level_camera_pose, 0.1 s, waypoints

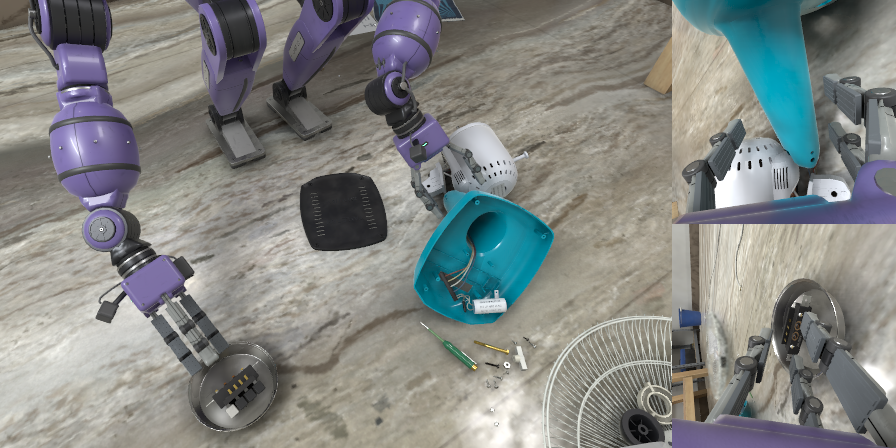R -224 681 286, 59 53 -61, -37 85 38, 28. L 239 664 620, 60 71 -36, -80 53 -27, 94. Camera 778, -1 78 63, 100 1 0
R444670322559553439463585538028 L560666405560571464420553473094

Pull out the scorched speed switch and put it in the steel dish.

R444670321560553439463585538028
